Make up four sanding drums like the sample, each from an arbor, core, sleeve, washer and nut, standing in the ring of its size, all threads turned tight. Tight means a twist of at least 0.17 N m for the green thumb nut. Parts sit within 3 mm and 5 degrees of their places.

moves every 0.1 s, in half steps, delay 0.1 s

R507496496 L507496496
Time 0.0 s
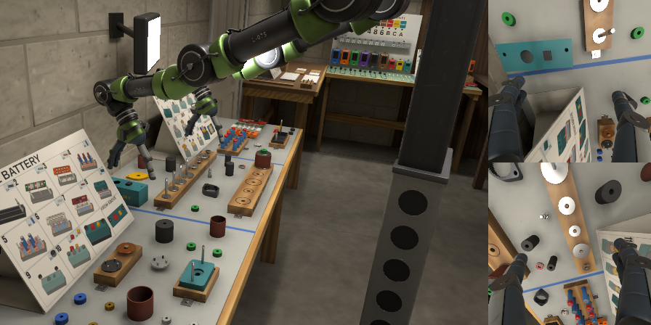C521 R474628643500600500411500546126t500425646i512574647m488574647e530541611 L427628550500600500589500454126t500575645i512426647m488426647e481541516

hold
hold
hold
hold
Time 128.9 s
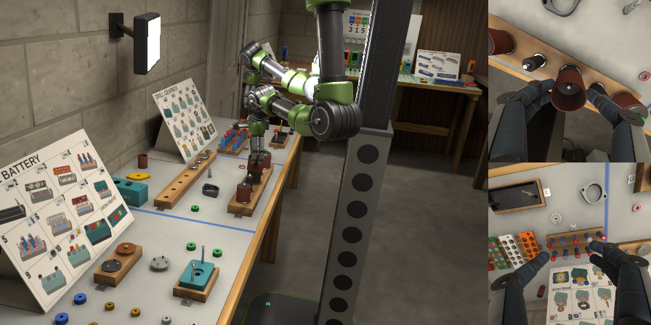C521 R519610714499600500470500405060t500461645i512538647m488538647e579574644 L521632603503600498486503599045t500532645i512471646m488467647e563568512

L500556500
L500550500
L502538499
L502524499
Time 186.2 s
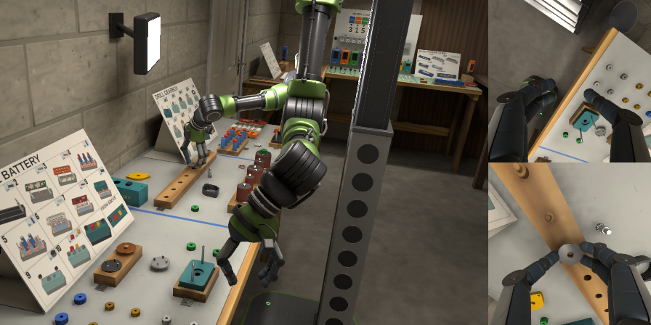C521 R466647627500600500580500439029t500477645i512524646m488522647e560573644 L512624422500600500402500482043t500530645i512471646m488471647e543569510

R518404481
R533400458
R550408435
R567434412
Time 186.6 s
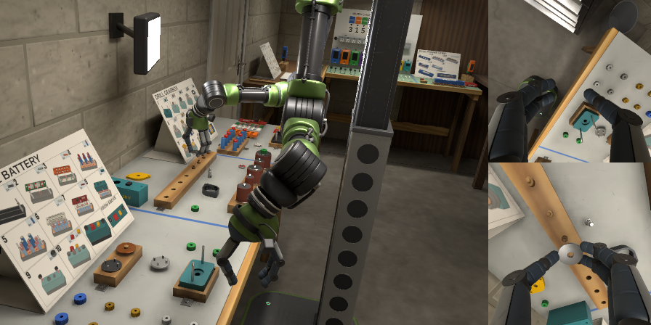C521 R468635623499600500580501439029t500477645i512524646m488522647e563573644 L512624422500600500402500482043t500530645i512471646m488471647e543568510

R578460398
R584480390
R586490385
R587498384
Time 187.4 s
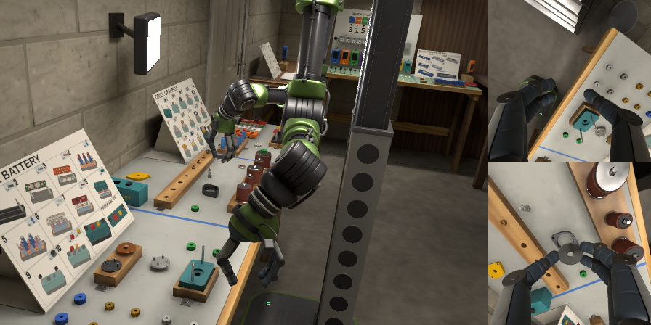C521 R493628590499600501580501439029t500477645i512524646m488522647e568574642 L512624422500600500402500482043t500530645i512471646m488471647e543569510

R586504385
R583510391
R575518400
R559530425
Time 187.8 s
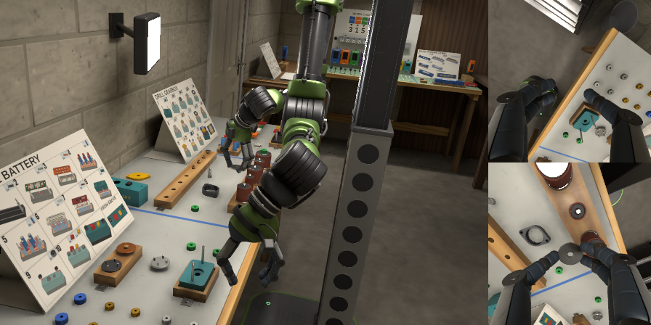C521 R507629571499600501580501439029t500477645i512524646m488522647e566573634 L512624422500600500402500482043t500530645i512471646m488471647e543569511

R540536449
R522530473
R511518488
hold
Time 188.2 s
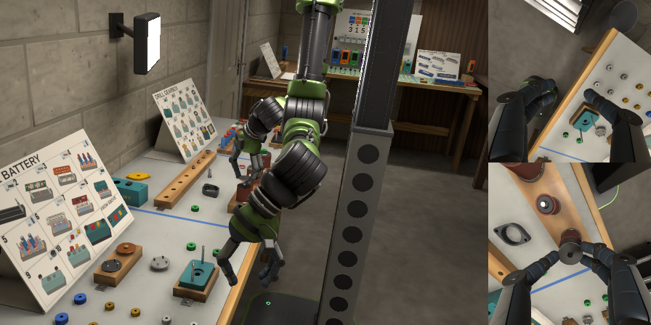C521 R512634564500600501580501439029t500477645i512524646m488522647e566572631 L512624422500600500402500482043t500530645i512471646m488471647e543569511

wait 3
L501498502
hold
hold
R500502503
R498504501
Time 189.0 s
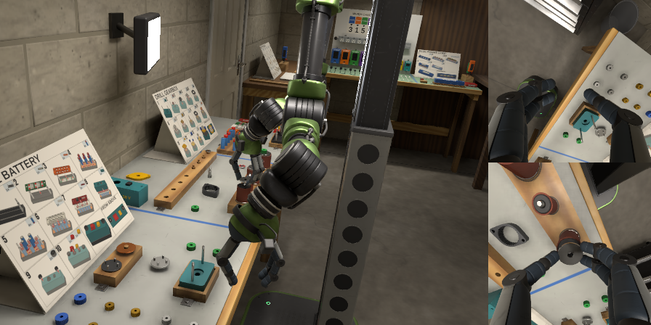C521 R512634564500600500580500439029t500477645i512524646m488522647e566572630 L512624422500600500402500482043t500530645i512471646m488471647e543569511

R498508501
R498510501
R500514503
R501514502t500510498m500490497
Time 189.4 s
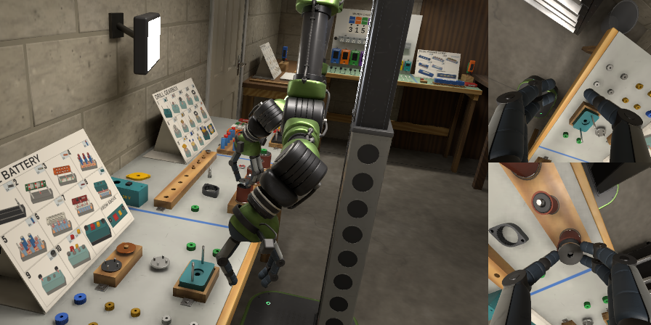C521 R512636564500600500580500439029t500477645i512524646m488522647e565572630 L512624422500600500402500482043t500530645i512471646m488471647e543569511

R501510502
hold
hold
hold
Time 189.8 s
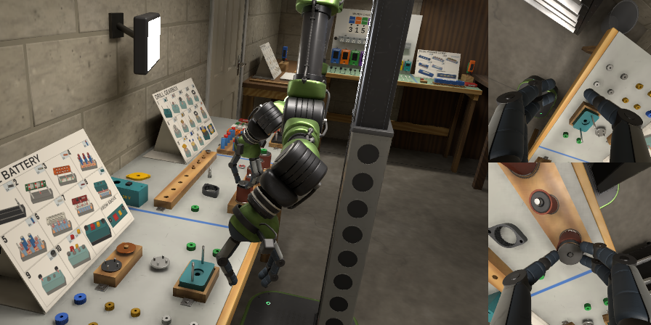C521 R512637564500600500580500439029t500476646i512523646m488522647e565572630 L512624422500600500402500482043t500530645i512471646m488471647e543569511

Rt500505499i500496499m500496499
Rt500501500i500500501m500500501
Rt500499500i500502500m500502500
Rt500497500i500503500m500503500
R503500503t500496500i500504500m500504500
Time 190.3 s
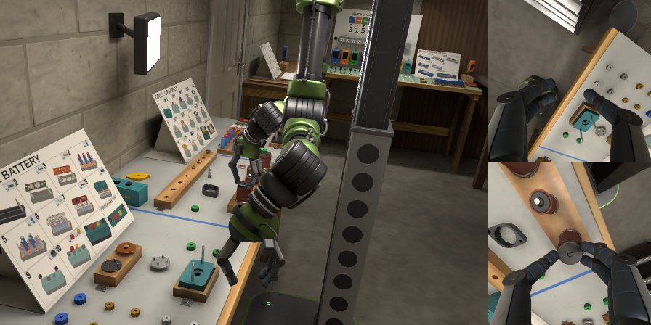C521 R512637564500600500580500439032t500475646i512525647m488523647e565572630 L512624422500600500402500482043t500530645i512471646m488471647e543569511

Rt500494500i500506500m500508500
Ri500503500
Rt500498500m500504500
R501494502t500506500i500495500m500495500
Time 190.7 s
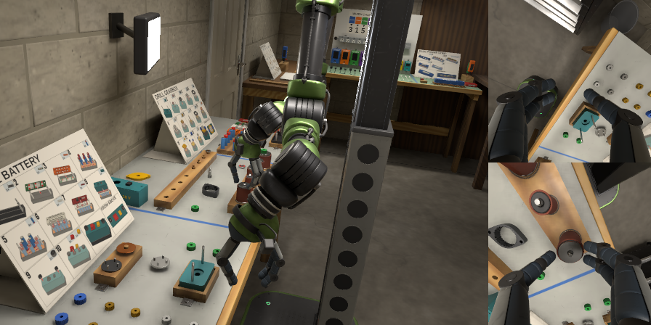C521 R512637564500600500580500439043t500469646i512530647m488529647e565572630 L512624422500600500402500482043t500530645i512471646m488471647e543569511

R501476504i500494500m500495500
R498456513m500495500
R489446542t500504498i500497499m500497499
R478448575t500500499i500499500m500498500
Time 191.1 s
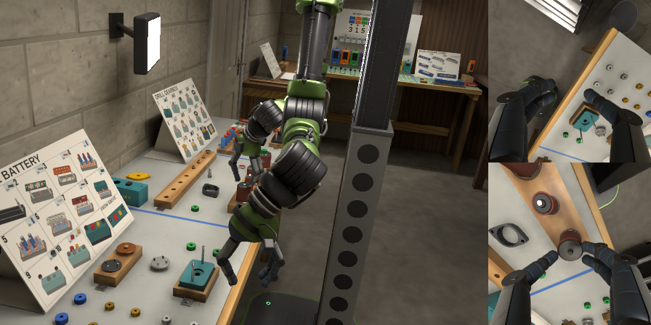C521 R512635565500600500580500440034t500474646i512525647m488525647e566572630 L512624422500600500402500482043t500530645i512471646m488471647e543569511

R469462607m500499500
R462476626
R458488635
R456494639
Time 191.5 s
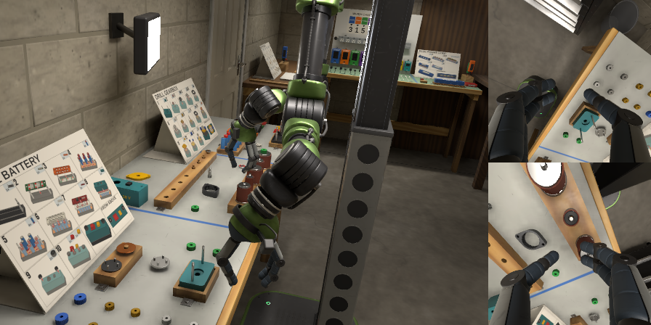C521 R507628578500600500580500439032t500475645i512524647m488524646e569573639 L512624422500600500402500482043t500530645i512471646m488471647e543569511

R458498640
R458500640
R458500640
R458500640
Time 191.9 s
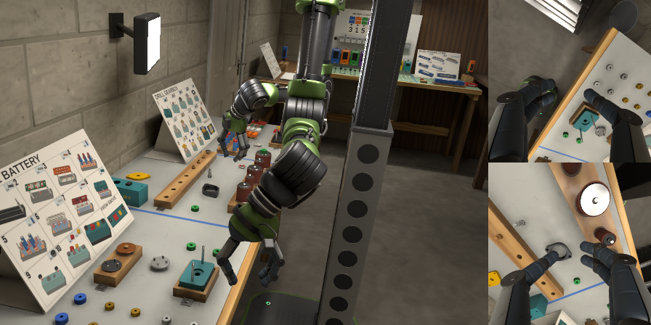C521 R500628599500600500580500440032t500475645i512524647m488524646e575574649 L512624422500600500402500482043t500530645i512471646m488471647e543569510

R458498640500500503500
R458500640
R458500640
R458500640
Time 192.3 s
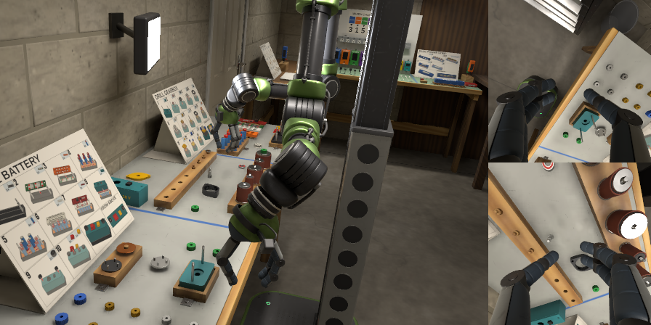C521 R493628620500600499580499440032t500475645i512524647m488524646e582574653 L512624422500600500402500482043t500530645i512471646m488471647e543569510

R458500640
R458500640
R456500642
R456500639
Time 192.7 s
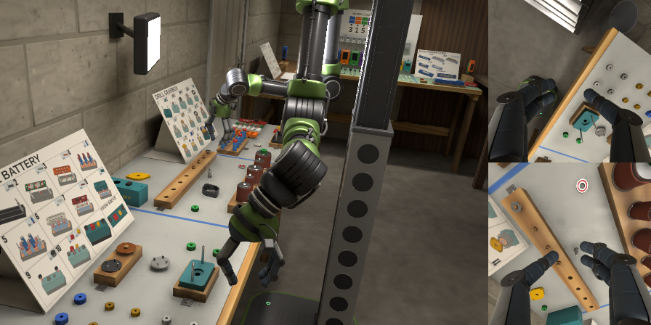C521 R486628641500600499580499440032t500475645i512524647m488524646e584574651 L512624422500600500402500482043t500530645i512471646m488471647e543568510

R458504635
R462508624
R469516601
R478520575
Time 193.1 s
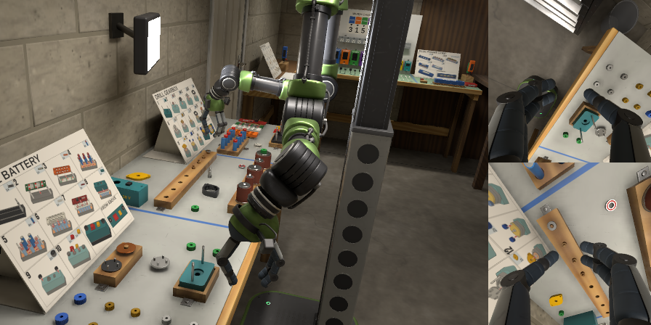C521 R479628661500600499580499440032t500475645i512524647m488524646e580574649 L512624422500600500402500482043t500530645i512471646m488471647e543568510

R487518546
hold
hold
hold
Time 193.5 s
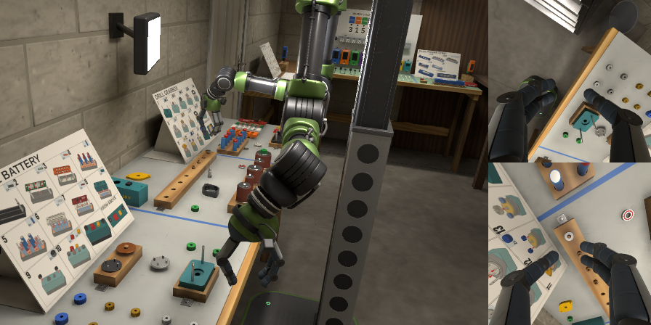C521 R476631670500600499580500440032t500475645i512524647m488524646e576574649 L512624422500600500402500482043t500530645i512471646m488471647e543568510

hold
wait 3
R504528502
R505556503
R505586503500498497500
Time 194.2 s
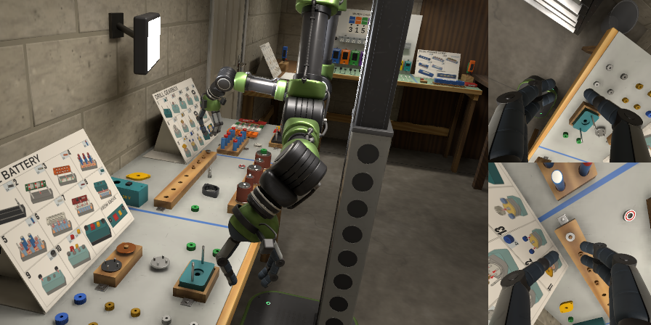C521 R476632671499600500580500440032t500475645i512524647m488524646e576574649 L512624422500600500402500482043t500530645i512471646m488471647e543568510

R503598503t500503501i500495500m500496500
R503592503t500504501m500495500
R504578502t500504500i500494500
R504550502t500506500i500494500m500495500
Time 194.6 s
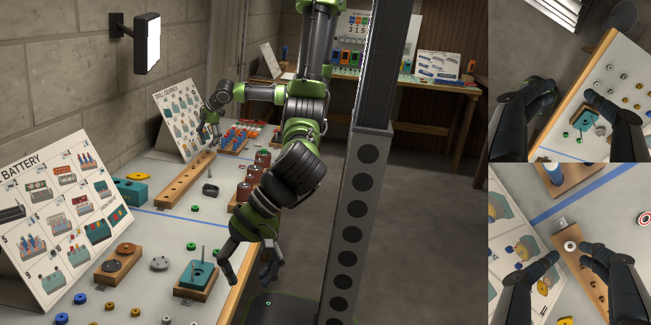C521 R476645671501600500580499440027t500477646i512521647m488521647e574574649 L512624422500600500402500482043t500530645i512471646m488471647e543568510

Rt500506500i500494500m500495500
Rt500505500i500494500m500495500
Rt500505500i500494500m500495500
Rt500502499i500498499m500499500
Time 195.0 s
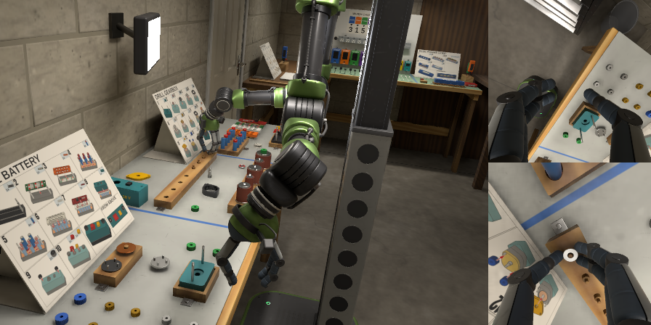C521 R476651671501600500580500440016t500482646i512515647m488516647e573574649 L512624422500600500402500482043t500530645i512471646m488471647e543568510

Rt500506498i500496498m500497499
Rt500510496i500493497m500494498
Rt500512495i500491496m500492496
R503502500m500493497
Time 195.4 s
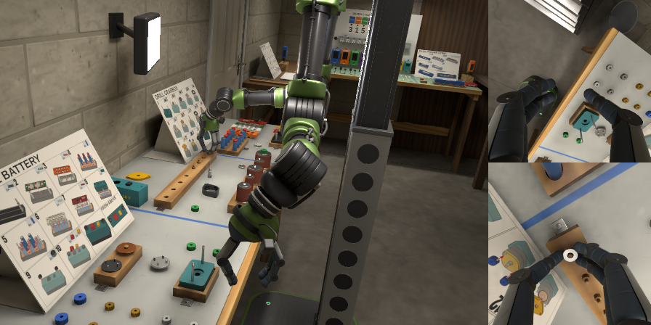C521 R476651671500600500580500440014t500483645i512514647m488515647e573574649 L512624422500600500402500482043t500530645i512471646m488471647e543568510

Ri500491497m500493497
R503500500
R503492500
R503480500
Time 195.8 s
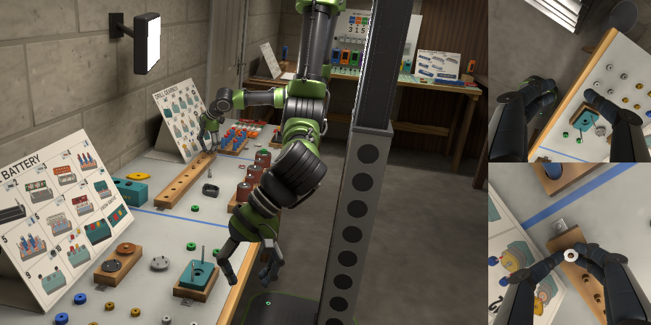C521 R476652671501600500580500440013t500484645i512514646m488514646e573574649 L512624422500600500402500482043t500530645i512471646m488471647e543568510

R503460500
R504438499
R509414489t500510497i500489496
R516398473
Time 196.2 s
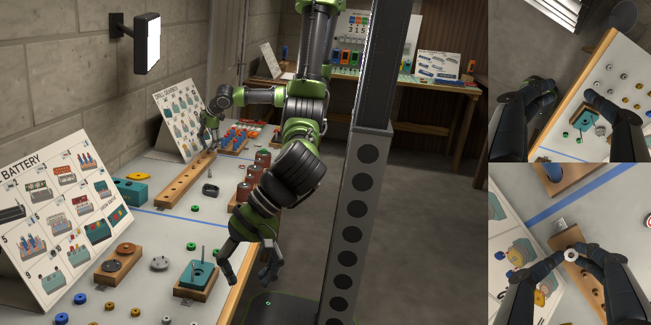C521 R476647671501600500580500440013t500485645i512515647m488514646e574574649 L512624422500600500402500482043t500530645i512471646m488471647e543568510

R528398444
R541412416
R553440390
R561466375
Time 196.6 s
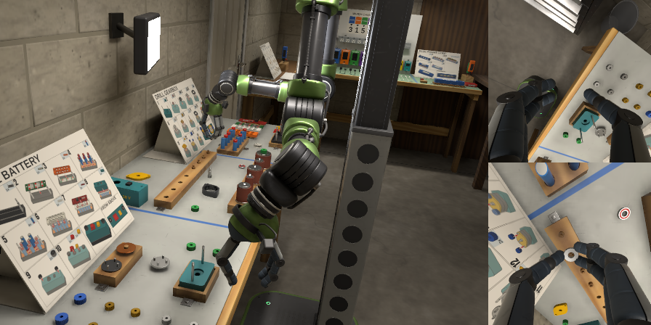C521 R480632664500600500580500440013t500485645i512515647m488514646e580574649 L512624422500600500402500482043t500530645i512471646m488471647e543568510

R566486368
R566496366
R566498363
R566500363
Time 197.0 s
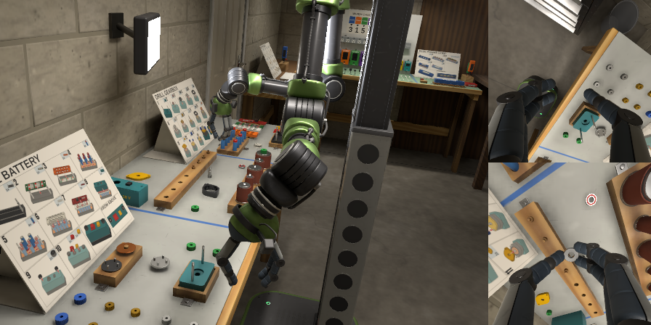C521 R489628644500600501580500440013t500485645i512515647m488514646e587573652 L512624422500600500402500482043t500530645i512471646m488471647e543568510

R566500363
R566502363
R566502363
R565502361
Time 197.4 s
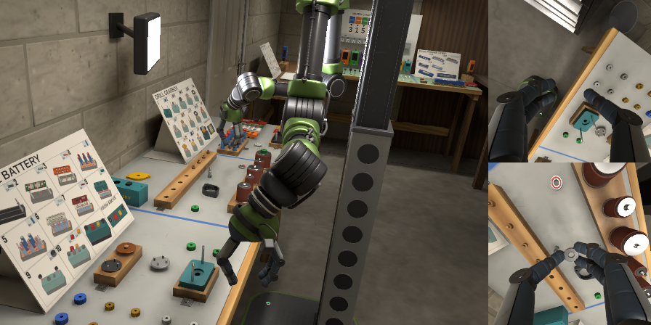C521 R499628623500600501580500440012t500485645i512515647m488514646e587573656 L512624422500600500402500482043t500530645i512471646m488471647e543568510

R565502361
R565502361
R563510368
R559518379
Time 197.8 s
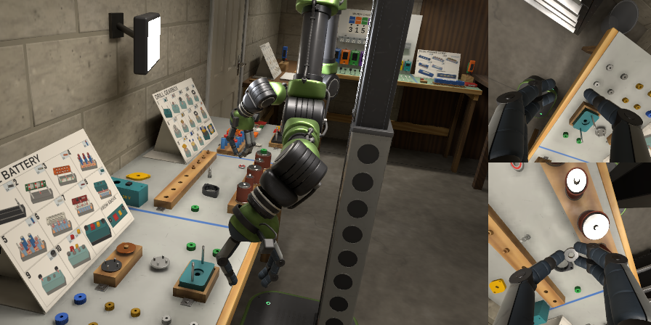C521 R510628600500600501580500440012t500485645i512515647m488513646e579574654 L512624422500600500402500482043t500530645i512471646m488471647e543569510

R546530407
R533538434
R519532464
Ri500488495m500496499
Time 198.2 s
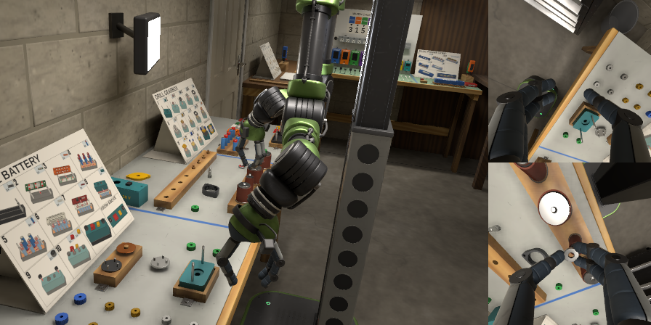C521 R516632586500600501580500440012t500485645i512515647m488513645e575574649 L512624422500600500402500482043t500530645i512471646m488471647e543569510

hold
hold
hold
hold
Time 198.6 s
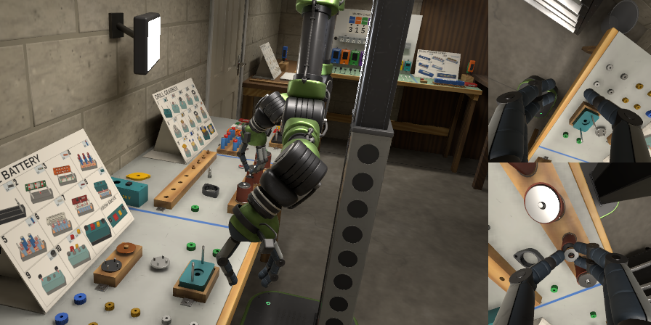C521 R517634584501600500580499440012t500485645i512515647m488513646e575574648 L512624422500600500402500482043t500530645i512471646m488471647e543569511

hold
hold
R501500502
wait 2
R498504501500500503500
R495506504
R495508504
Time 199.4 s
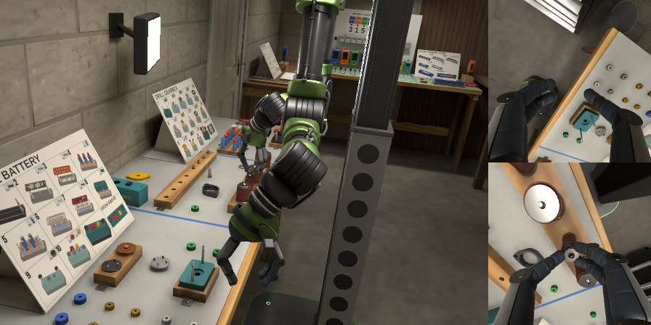C521 R517635584500600500580500440012t500485645i512515647m488512646e575574648 L512624422500600500402500482043t500530645i512471646m488471647e543569510

hold
R500506503
R501508502t500507498m500498500
R501512502t500507497
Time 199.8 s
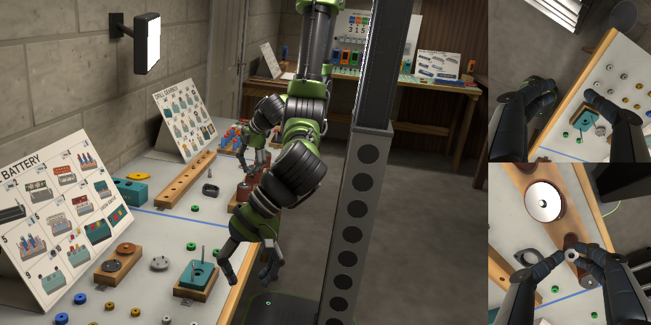C521 R517636584500600500580500440012t500485645i512515647m488512646e575574648 L512624422500600500402500482043t500530645i512471646m488471647e543569510

R501514502
Rt500508497i500489496m500497499
hold
hold
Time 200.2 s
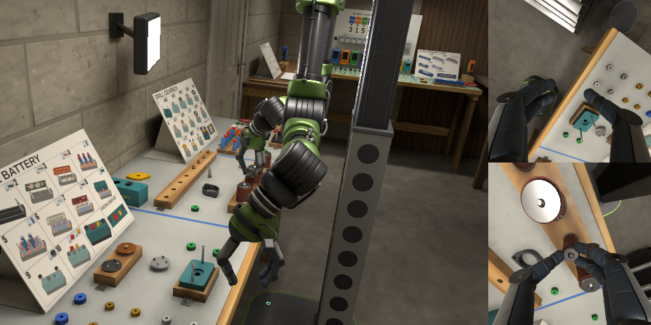C521 R516637584500600500580500440013t500484645i512514647m488513646e575574648 L512624422500600500402500482043t500530645i512471646m488471647e543569510

Rt500510497m500495498
hold
hold
Rt500505498i500494498m500497499
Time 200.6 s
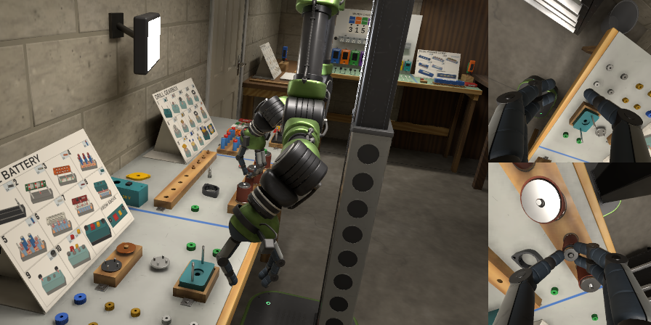C521 R517637584500600500580500440013t500484645i512514647m488514646e575574648 L512624422500600500402500482043t500530645i512471646m488471647e543569510

R501500502t500500499i500499500m500500501
Rt500498500i500501500m500502500
Rt500497500i500503500m500503500
Rt500497500i500504500m500504500
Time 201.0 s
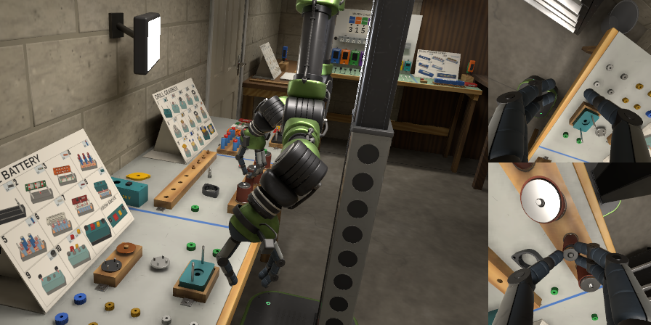C521 R517637584500600500580500440016t500482645i512515647m488515647e575574648 L512624422500600500402500482043t500530645i512471646m488471647e543569510

Rt500495500i500507500m500507500
Ri500507500m500507500
Ri500506500
Ri500502500m500502500
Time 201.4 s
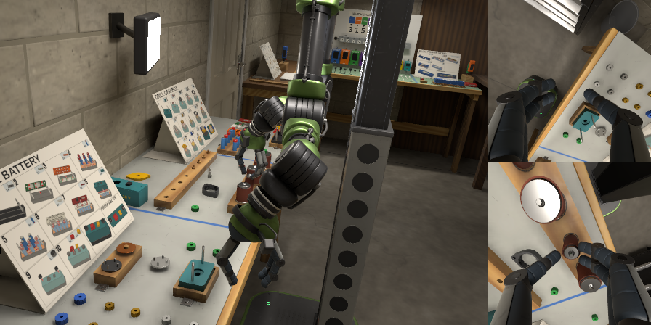C521 R516637584500600500580500440028t500477645i512523646m488522647e575574648 L512624422500600500402500482043t500530645i512471646m488471647e543569511

Rt500497500i500503500m500503500
Ri500502500m500502500
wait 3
R498476504i500499500 L485498519
R489454509 L468498536
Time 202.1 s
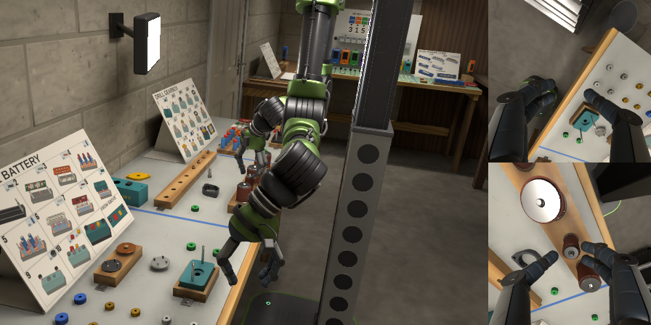C521 R516637584500600500580500440034t500474645i512525647m488525647e575574648 L512624422500600500402500482043t500530645i512471646m488471647e543569510

R461442526500498500500 L443498560
R427446545 L427498577
R399462561500496500500 L411498593
R382478571 L403498598
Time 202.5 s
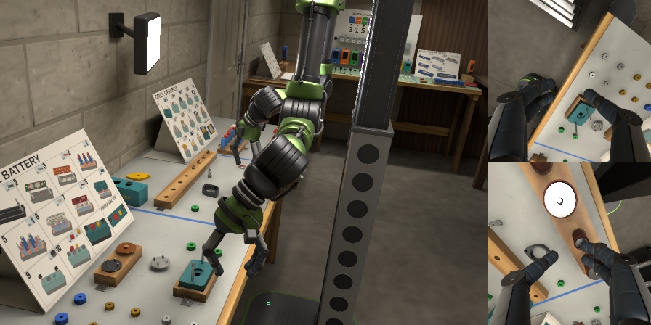C521 R510630588500600500581500441033t500474645i512524647m488525647e575574648 L503624430500600500402500482043t500530645i512471646m488471647e542570516

R373490576 L400498601
R370496576501496502500 L400498601
R369498577 L405500598
R369498577501496502500 L414500591
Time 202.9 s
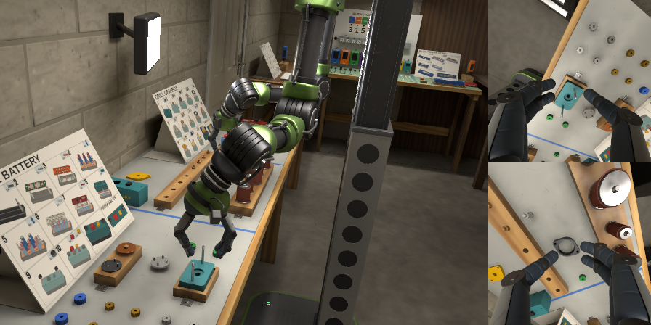C521 R491628599501600500582499442033t500474645i512524647m488525647e571574645 L487624445501600500402501482043t500530645i512471646m488471647e541572526

R370498579 L428498576
R370498579500496503500 L446498560
R370502579 L465498539
R373510576500496503500
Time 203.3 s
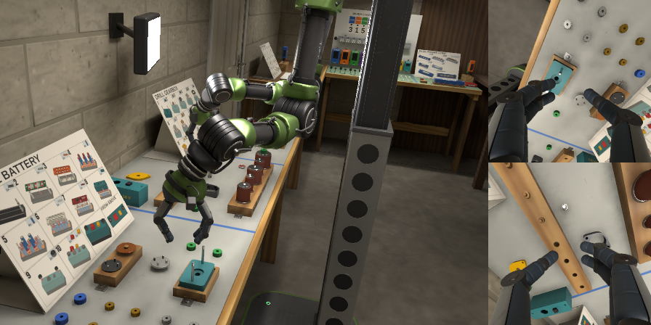C521 R470628610501600500583499444033t500474645i512524647m488525647e562573642 L476624456501600500402501482043t500530645i512471646m488471647e541573531

R385530569 L495498510
R404552557501496502500
R435564541501496502500
R461564526
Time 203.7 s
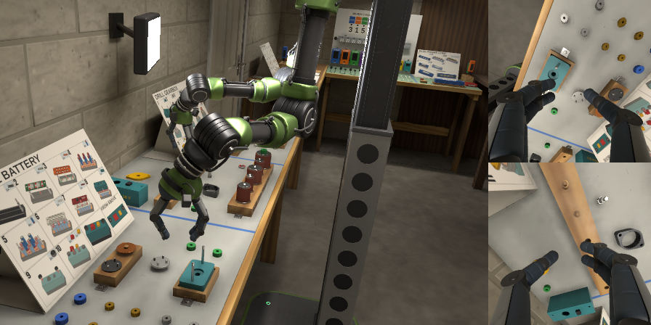C521 R452633620501600500584499445033t500474645i512524647m488525647e550570640 L474624458500600500402500482043t500530645i512471646m488471647e541573532

R484546512
R494526505500498503500
hold
hold
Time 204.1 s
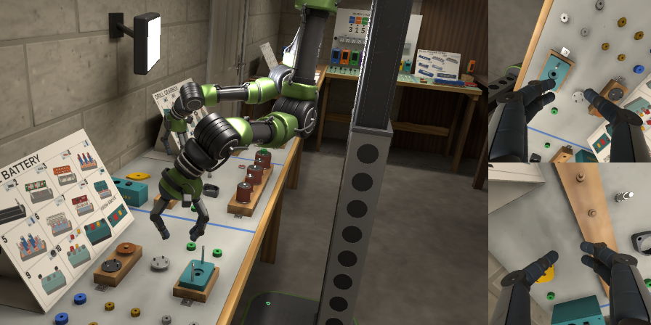C521 R449640622500600500584500446033t500474645i512524647m488525647e545569639 L474624458500600500402500482043t500530645i512471646m488471647e541573532

hold
hold
hold
B505506500
B513516500
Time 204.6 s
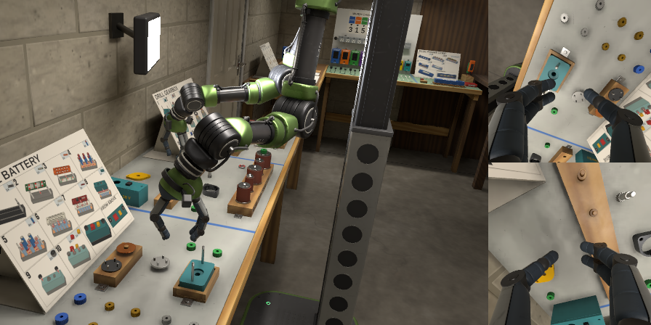C521 R449640622500600500585500447033t500474645i512524647m488525647e545569639 L474624458500600500402500482043t500530645i512471646m488471647e541573532

B522528499
B530537499
B536544499
B540548499
